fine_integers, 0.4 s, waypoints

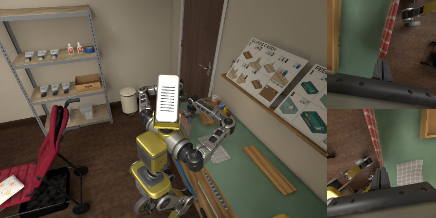R 352 115 156, 3 9 -100, 95 -32 0, 2. L 420 316 156, 0 0 -100, -95 32 0, 2. Base. Camera -473 -623 1093, 49 63 -60, 79 -61 0
35204,11462,15578,-25035,-17961,-1202,198,42016,31590,15566,-18268,25528,5,213,0,0,0

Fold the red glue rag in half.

40280,9803,11230,-24724,-17784,-822,0,47043,29953,11228,-18465,25689,531,176,2,-4,-2
